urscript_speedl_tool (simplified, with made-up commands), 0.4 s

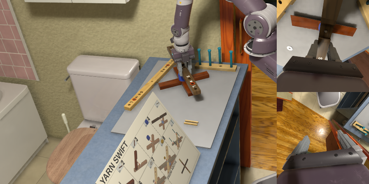R 589 767 1627, 0 100 0, -96 0 -30, 94. L 62 982 1531, 0 100 0, 98 0 20, 34. Base. Camera 1078, -9 57 82, 99 16 0

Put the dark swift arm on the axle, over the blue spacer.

right: speedl(in_tool([0.000, 0.000, 0.000, 0.00, 0.00, 0.00]), a=5)
right: rq_move(0)
left: speedl(in_tool([-0.001, 0.001, 0.012, 0.00, 0.00, 0.00]), a=5)
left: rq_move(255)
set_base([0.000, 0.000, 0.000])
